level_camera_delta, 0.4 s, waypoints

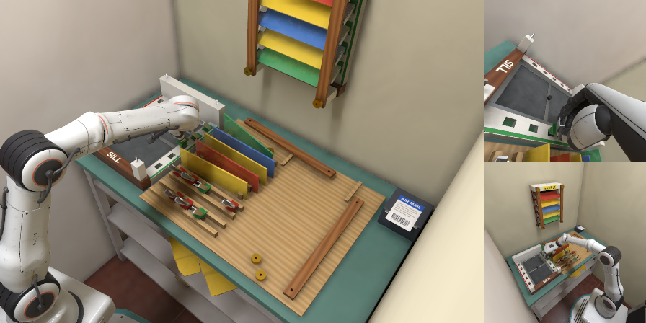R -203 927 1024, 13 96 25, -51 -16 85, 8, tips 21 52 176, 34 86 179, 8 77 175, -14 61 79, -31 59 72. Base. Camera 1034, 1 72 70, 100 -2 0

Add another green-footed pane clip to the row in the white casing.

R501507501498504500492t504512497i498488496m500500500r500500500l501500500 B500500500
